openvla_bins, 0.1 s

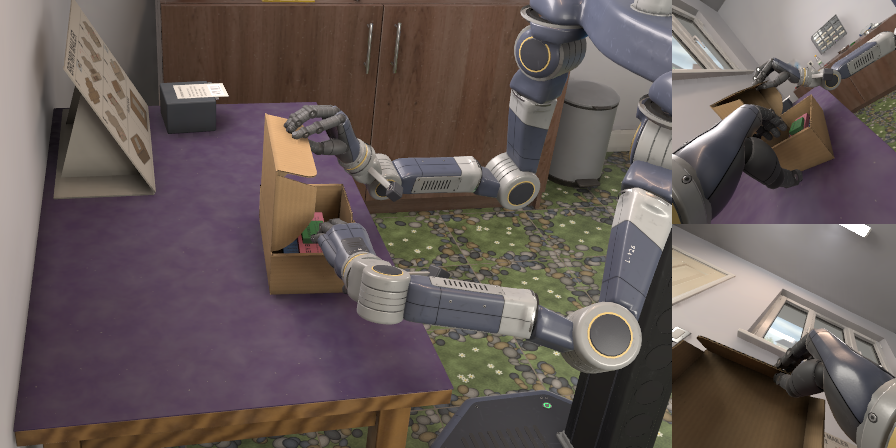R -67 -152 1535, -86 13 -50, 17 -85 -50, 0, tips 15 38 124, 23 50 126, 4 51 125, -12 51 122, -28 50 109. L 11 63 1448, -23 36 90, 18 93 -33, 64, tips 15 -6 124, 21 -87 125, 4 -83 125, -12 -85 122, -27 -90 109. Base. Camera 876, 7 -86 -51

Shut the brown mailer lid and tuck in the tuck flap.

128 128 128 128 128 128 0 128 128 128 128 128 128 128 128 128 128 128 128 128 128 128 128 128 128 128 128 128 178 128 128 128 128 128 128 128 127 128 128 128 128 128 128 128 128 128 128
